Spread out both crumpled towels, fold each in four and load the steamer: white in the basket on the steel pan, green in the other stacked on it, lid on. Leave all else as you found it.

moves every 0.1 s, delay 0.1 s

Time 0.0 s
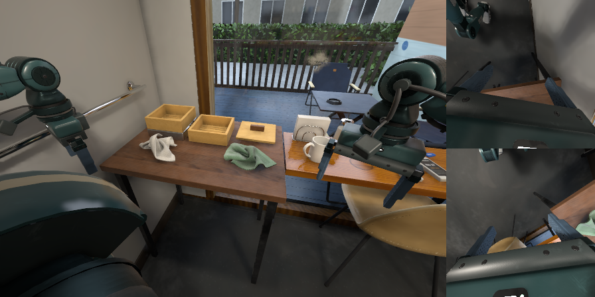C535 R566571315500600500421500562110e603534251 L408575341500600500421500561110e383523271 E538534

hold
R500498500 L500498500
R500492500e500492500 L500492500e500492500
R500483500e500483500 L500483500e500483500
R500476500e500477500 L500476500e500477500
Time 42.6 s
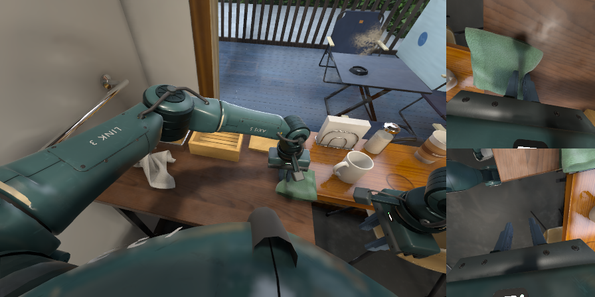C549 R584614281500600500518500598034e635544227 L551632331514599497403514521011e475552316 E511549

L497487503500497501500
L494472506500494500500
L491458509500490500500
L488451513500486501500
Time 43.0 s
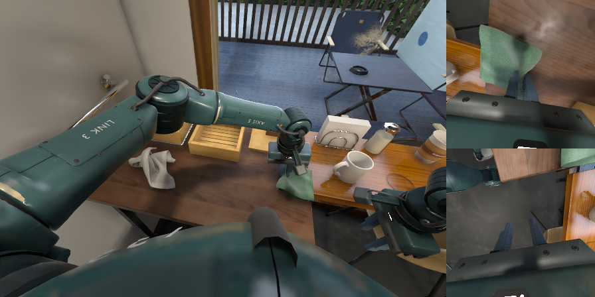C549 R584614281500600500518500598034e635544227 L549624333514599499402514516010e473549318 E511549

L486451515500483501500
L485456517500479501500
L483462518499476501500
L484468518499474501500
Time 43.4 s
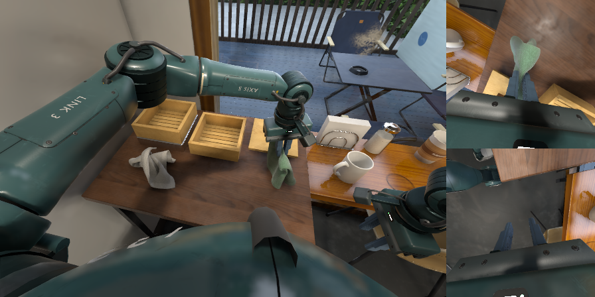C549 R584614281500600500518500598034e635543227 L543604339512599502401512489010e466536321 E511549

L484473518499474501500
L485477518500474501500
L484480518500473502500
L483484519499473502500
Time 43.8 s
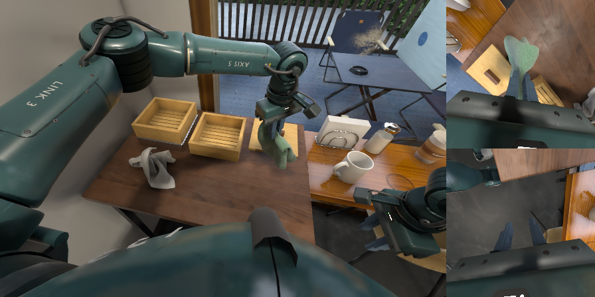C549 R584614281500600500518500598034e635543227 L536593347510599505412511454010e461529321 E511549

L480487521499473501500
L475491527500474501500
L471495531500475501500
L467500535499477500500
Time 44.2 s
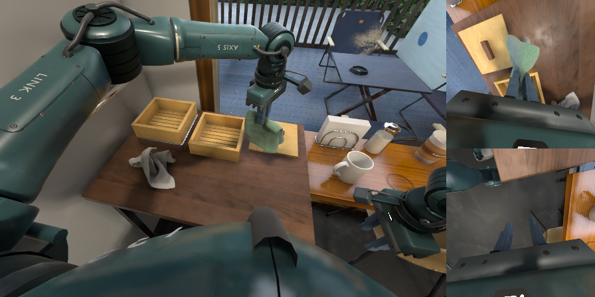C549 R584614281500600500518500598034e635544227 L527588356505600507435509425010e457526322 E511549

L463501538499479500500
L461502539499481500500
L462503539500483500500
L463504539500484500500
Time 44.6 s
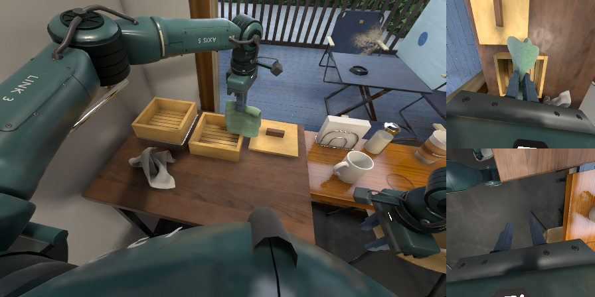C549 R584614281500600500518500598034e635543227 L510589374503600507462508408010e450528323 E511549

L465506538500485501500
L475516530499489501500
L486526520499494501500
L495533510
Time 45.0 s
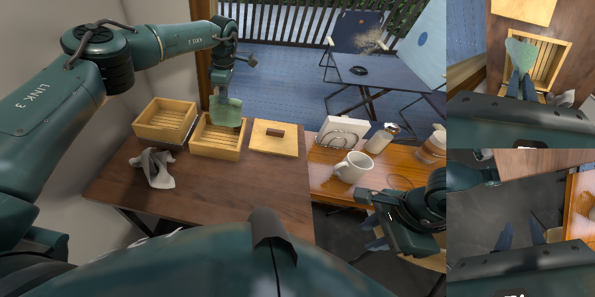C549 R584614281500600500518500598034e635543227 L499593385502600506477506403010e452532323 E511549

L499533502
L499528493503499500500
Re500501500 L497521485506499499500e467495502
L494518479509500498500
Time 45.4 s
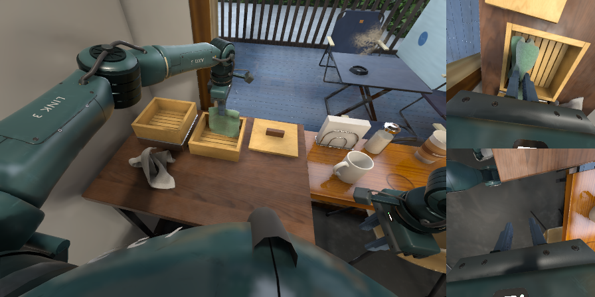C549 R584614281500600500518500598034e635544227 L497607384501599510478510403010e449537323 E511549

L493519474510500497500
L494521474511500496500
L495523477510500496500
L497524480509500497500
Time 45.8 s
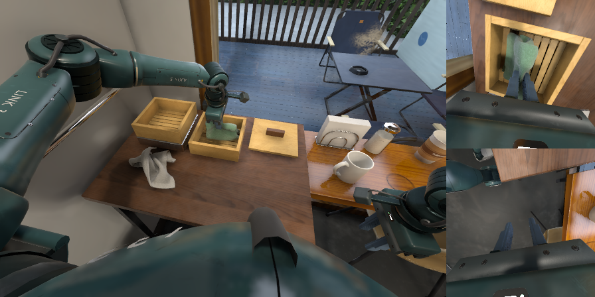C549 R584614281500600500518500598034e635544227 L495614376505597523478524405010e436535323 E511549

L497524485507500498500
L498520489505500499500
L499515494504500499500
L500508497
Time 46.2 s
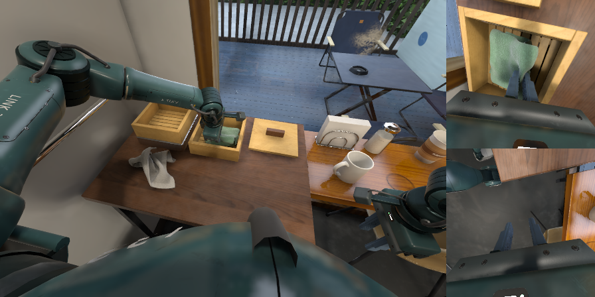C549 R584614281500600500518500598034e635544227 L494624370507594533479533408010e431537322 E511549

L500504499
hold
hold
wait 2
L500500500500500500520
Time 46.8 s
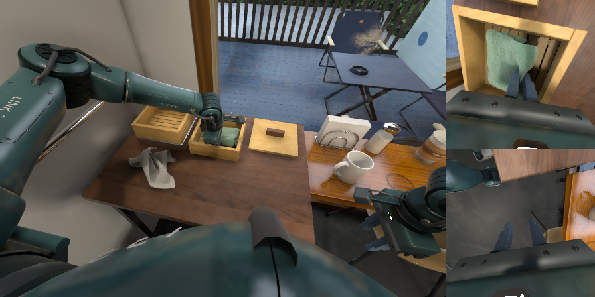C549 R584614281500600500518500598034e635544227 L494625369507594533479534408010e431538322 E511549

hold
hold
hold
hold
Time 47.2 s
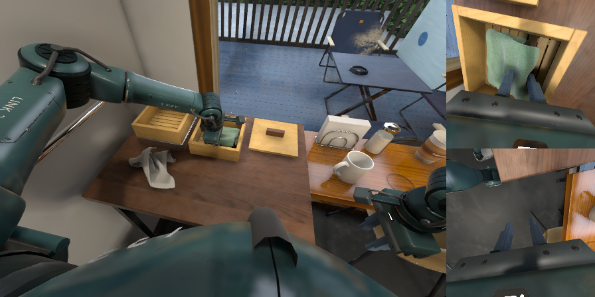C549 R584614281500600500518500598034e635544227 L494625369507594533479534408030e431538322 E511549

hold
L500496499
L499489497
L498477493
L496464488
R489498504501498500500 L491457487498503501510
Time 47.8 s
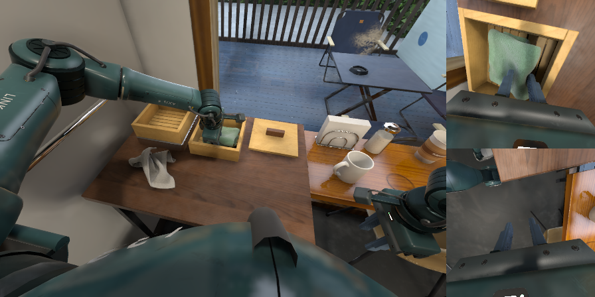C549 R584614281500600500518500598034e635544227 L494620368508594533479534408030e429535322 E511549

R471494510502494500500 L483460490495508502500
R455491516502490501500e493508548 L476469494492513503500
R449491519502488502500e488507556 L472478497491515504500
R447492519502487502500 L472485497490517506500
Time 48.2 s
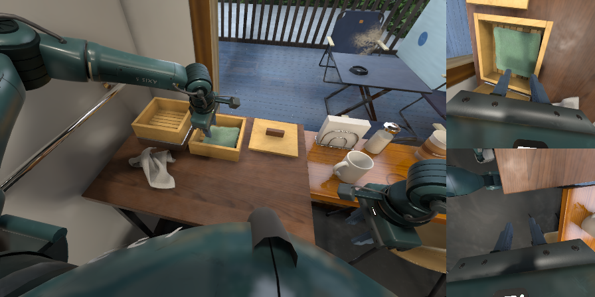C549 R571612285499600502509498600034e632547244 L486603363509596525466526410040e417526317 E511549

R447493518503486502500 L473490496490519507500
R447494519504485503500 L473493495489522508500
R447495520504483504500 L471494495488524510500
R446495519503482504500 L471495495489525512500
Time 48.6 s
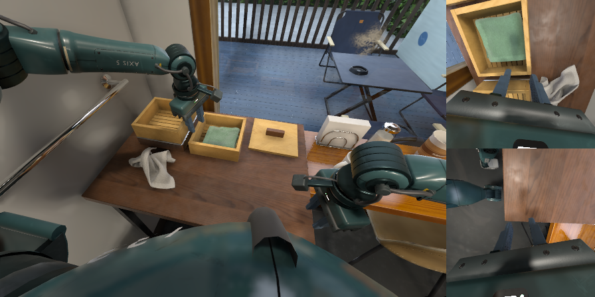C549 R549609293495600506488494599034e621551266 L475599361504600508440509421040e413525315 E511549

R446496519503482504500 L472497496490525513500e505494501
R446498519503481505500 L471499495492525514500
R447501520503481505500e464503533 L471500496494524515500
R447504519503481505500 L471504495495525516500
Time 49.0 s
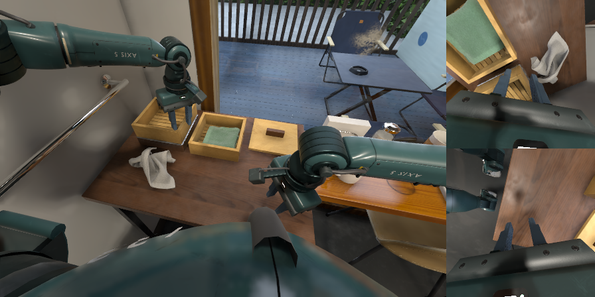C549 R529608300488599507466489593034e609553279 L464598359488599497418489443040e414523316 E511549

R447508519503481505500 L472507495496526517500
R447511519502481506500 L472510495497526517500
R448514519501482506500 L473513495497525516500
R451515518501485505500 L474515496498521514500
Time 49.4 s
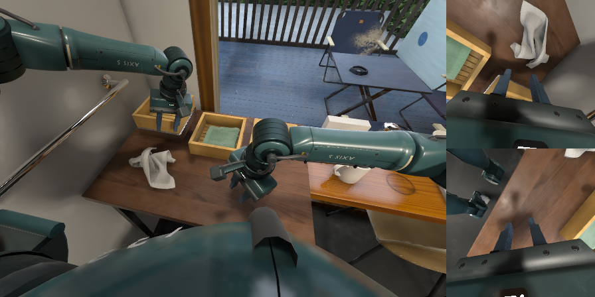C549 R504611309478597505440483578034e588557292 L451601357462592501409463481040e415523316 E511549

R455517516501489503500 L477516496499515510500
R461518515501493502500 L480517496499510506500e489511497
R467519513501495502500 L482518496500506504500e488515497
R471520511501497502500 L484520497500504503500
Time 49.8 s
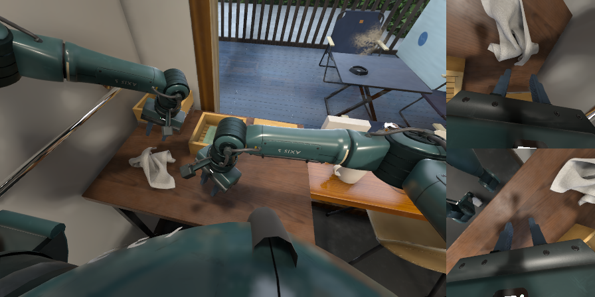C549 R486618315474596502430480568034e572561296 L441608355451587508413451501040e411527315 E511549

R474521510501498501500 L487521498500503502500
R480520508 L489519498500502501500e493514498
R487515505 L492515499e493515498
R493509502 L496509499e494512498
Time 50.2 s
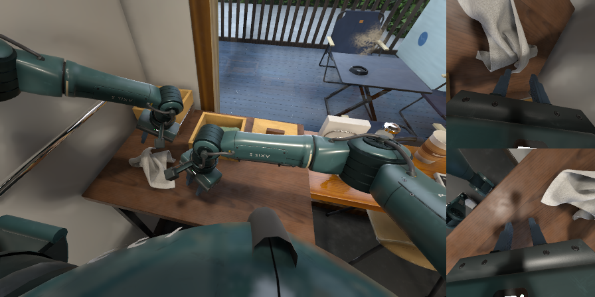C549 R476625318473596502428478566034e564564296 L436615354449585510414448504040e410530314 E511549

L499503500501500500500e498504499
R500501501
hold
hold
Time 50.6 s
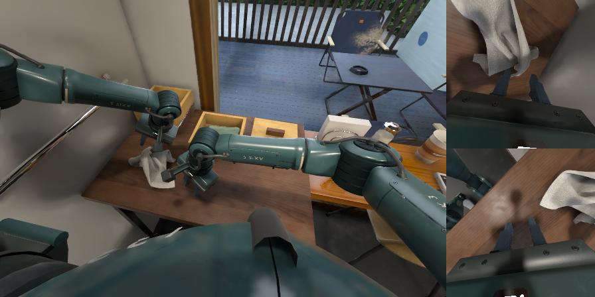C549 R474627319473596502428478566034e562565296 L435617354449585511414448504040e408533314 E511549

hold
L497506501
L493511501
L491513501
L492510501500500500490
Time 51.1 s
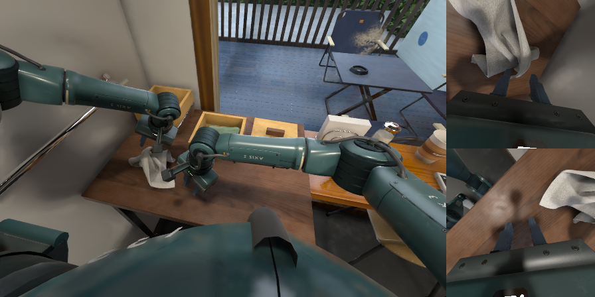C549 R474627319472596502428478566034e562565296 L434619354449585511414448504040e408534314 E511549

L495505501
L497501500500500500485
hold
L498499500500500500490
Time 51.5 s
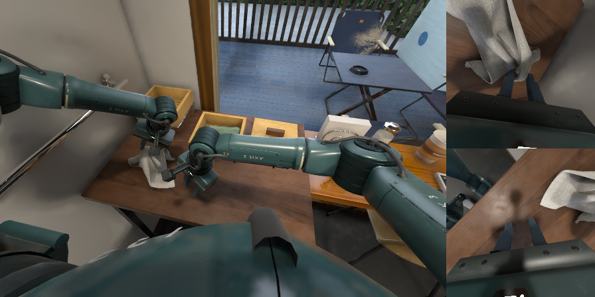C549 R474627319472596502428478566034e562565296 L432621355449585511414448504021e407535313 E511549

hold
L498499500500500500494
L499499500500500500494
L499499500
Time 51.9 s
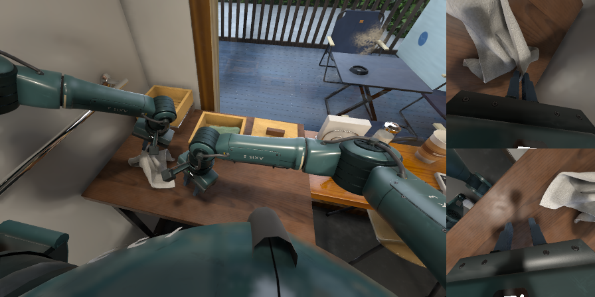C549 R474627319472596502428478566034e562565296 L431621355449585511414448504005e406535313 E511549

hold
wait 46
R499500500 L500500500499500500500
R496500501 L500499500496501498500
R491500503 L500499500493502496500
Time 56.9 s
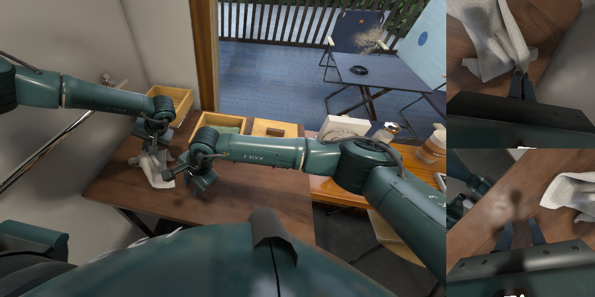C549 R474627319473596502428478566034e562565296 L431621355449585510414448504004e406535313 E511549

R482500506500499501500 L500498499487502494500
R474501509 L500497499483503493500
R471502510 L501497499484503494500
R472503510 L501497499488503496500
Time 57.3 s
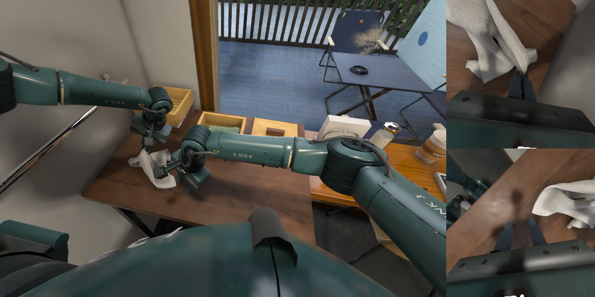C549 R466627322472596501428478566034e551565296 L431620354457590495410459516004e406535313 E511549

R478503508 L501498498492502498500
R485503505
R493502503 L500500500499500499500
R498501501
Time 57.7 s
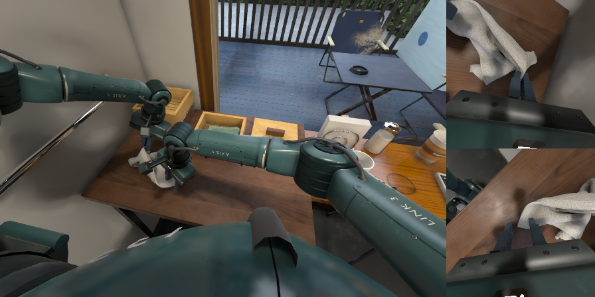C549 R458628324472596501428478566034e543565295 L431619354460591487410463522004e407535313 E511549

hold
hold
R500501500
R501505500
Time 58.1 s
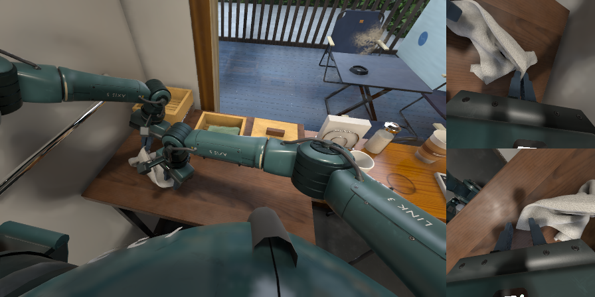C549 R458629325472596502428478566034e542565295 L431619354460591487410464522004e407535313 E511549

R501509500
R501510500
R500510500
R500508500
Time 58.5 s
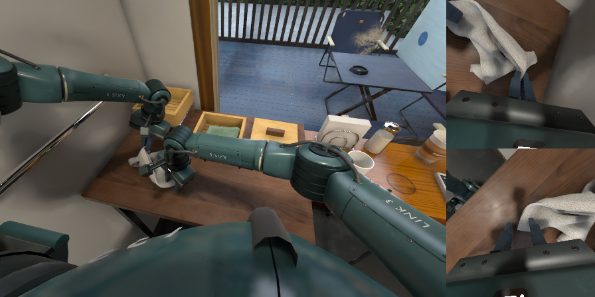C549 R458631325472596502428477566034e542566294 L431619354460591487410464522004e406535313 E511549

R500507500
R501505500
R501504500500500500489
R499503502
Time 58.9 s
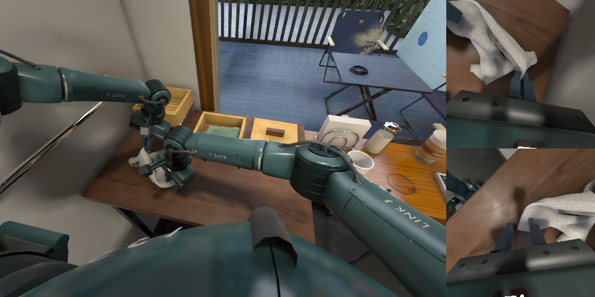C549 R458631325472596501428478565033e542566294 L431619354460591487410464522004e407535313 E511549

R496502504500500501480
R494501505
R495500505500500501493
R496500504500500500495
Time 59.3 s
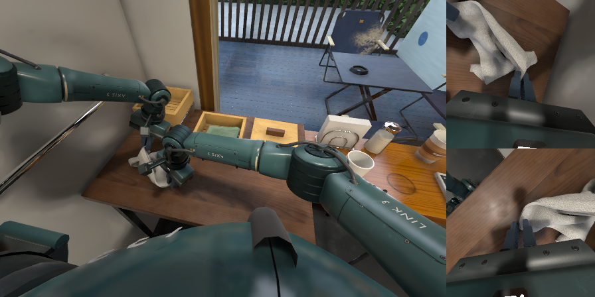C549 R457632326472596501428478566005e540566294 L431619354460591487410464522004e407535313 E511549

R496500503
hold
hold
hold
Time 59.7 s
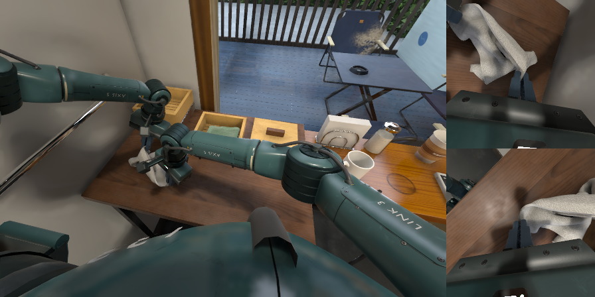C549 R456632327472596501428478566004e538566293 L431619354460591487410464522004e407535313 E511549

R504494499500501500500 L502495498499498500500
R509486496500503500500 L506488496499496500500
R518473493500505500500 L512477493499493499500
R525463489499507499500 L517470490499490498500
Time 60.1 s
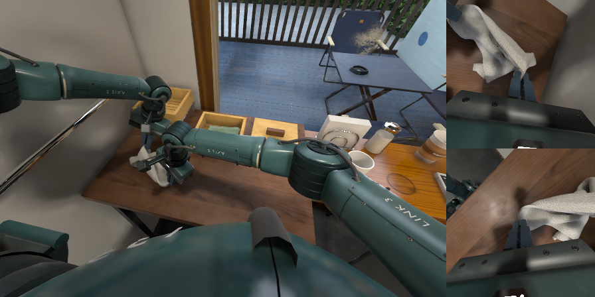C549 R459626325472596502430478568004e544564295 L434614352462591484408464518004e407533313 E511549

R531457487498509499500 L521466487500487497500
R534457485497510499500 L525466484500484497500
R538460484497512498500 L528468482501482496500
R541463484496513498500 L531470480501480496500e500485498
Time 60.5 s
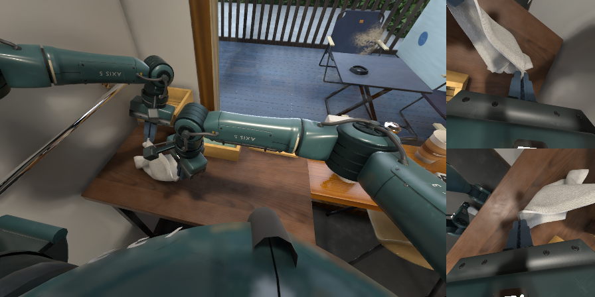C549 R473609320474596504441481578004e561556299 L444600346470593477405469497004e406528312 E511549

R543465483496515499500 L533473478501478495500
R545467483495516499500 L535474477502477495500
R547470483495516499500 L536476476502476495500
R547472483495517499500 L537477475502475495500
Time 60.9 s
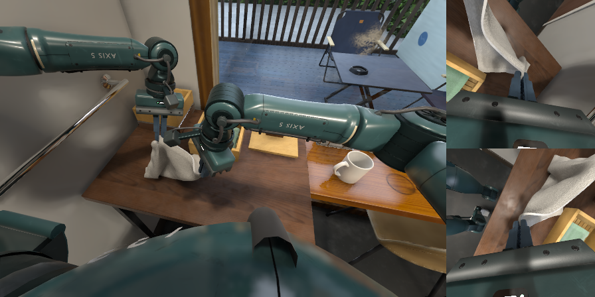C549 R489597314476597504456486589004e574551298 L456591338483595473408475470004e405525311 E511549

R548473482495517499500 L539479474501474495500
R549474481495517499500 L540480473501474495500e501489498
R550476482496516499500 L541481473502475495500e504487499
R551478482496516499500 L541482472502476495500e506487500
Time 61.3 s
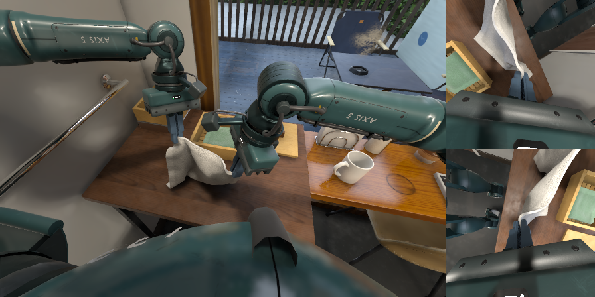C549 R509586306477597504479491597004e593546292 L473582327500596472423482438004e406521311 E511549

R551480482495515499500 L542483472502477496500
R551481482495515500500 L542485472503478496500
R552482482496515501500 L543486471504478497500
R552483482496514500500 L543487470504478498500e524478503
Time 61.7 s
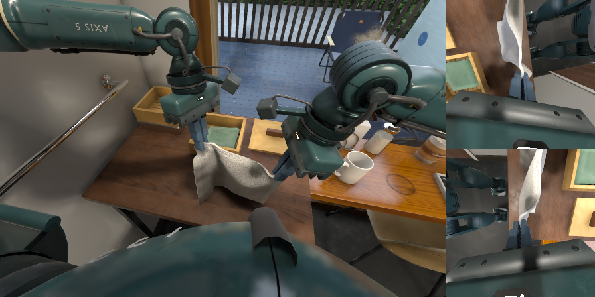C549 R530578299478597503500497600004e611542280 L490576316513597479446489416004e410516311 E511549

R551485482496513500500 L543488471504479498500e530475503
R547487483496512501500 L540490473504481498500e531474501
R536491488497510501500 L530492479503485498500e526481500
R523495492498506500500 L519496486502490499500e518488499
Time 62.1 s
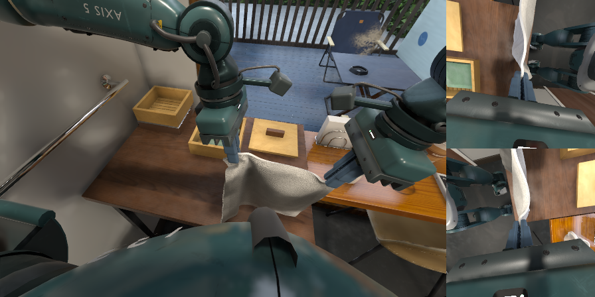C549 R552571292477597503520502598004e628540256 L509570303520597490474496404004e424504313 E511549

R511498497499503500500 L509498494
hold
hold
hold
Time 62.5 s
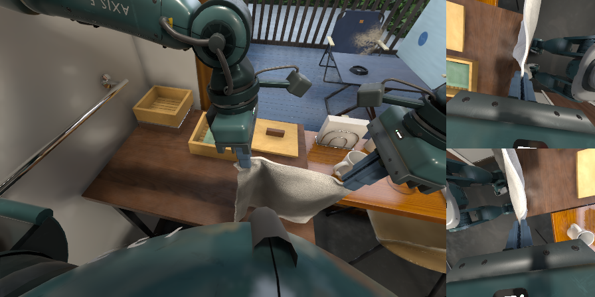C549 R555570291477597503523503597004e630539252 L511570302521597492477497403004e426502312 E511549

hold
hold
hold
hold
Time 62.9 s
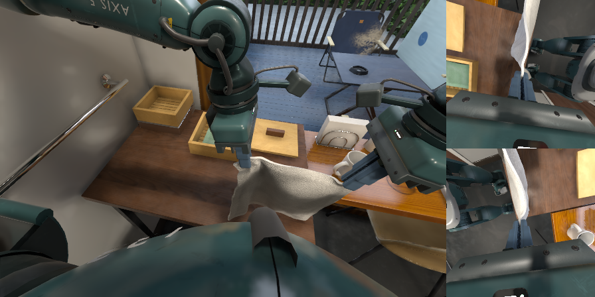C549 R555571291477597503523503597004e630539252 L511570302521597492477497403004e426502312 E511549

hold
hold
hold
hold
